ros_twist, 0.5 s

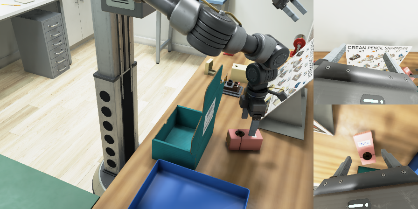R 552 -159 103, 0 0 -100, 46 -89 0, 88. L 605 317 371, 82 -14 -56, -17 -98 0, 110. Base. Camera 628 -1045 752, -37 73 -57, 89 46 2

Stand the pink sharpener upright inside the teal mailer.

right_twist: {linear: {x: 0.001, y: -0.001, z: -0.121}, angular: {x: 0.00, y: 0.00, z: 0.00}}
right_gripper: {position: 0.045}
left_twist: {linear: {x: 0.000, y: 0.000, z: 0.000}, angular: {x: 0.00, y: 0.00, z: 0.00}}
left_gripper: {position: 0.110}
cmd_vel: {linear: {x: 0.000, y: 0.000}, angular: {z: 0.000}}
